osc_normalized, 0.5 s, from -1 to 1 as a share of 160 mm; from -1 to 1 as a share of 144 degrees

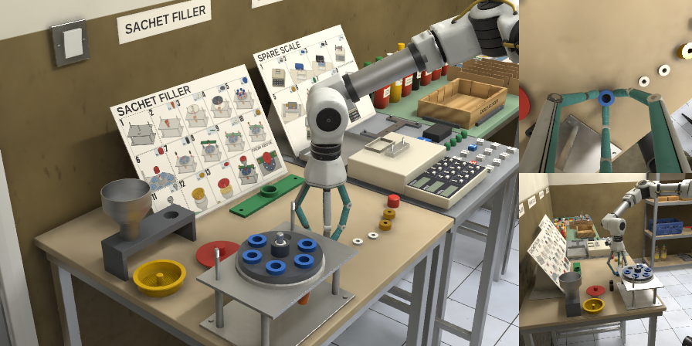R 457 -485 23, -1 0 -100, -95 31 1, 29, tips 0 -20 200, 20 12 200, -17 10 200. Base. Camera 371 715 776, 16 -88 -44, -98 -18 -1

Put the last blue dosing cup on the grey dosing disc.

[0.000, -0.001, 0.158, 0.000, 0.000, 0.000, 0.87, 0.000, 0.058, -0.023, -0.084, -0.049, -0.038, 0.068, -0.044, -0.030, 0.000, 0.000, 0.000]
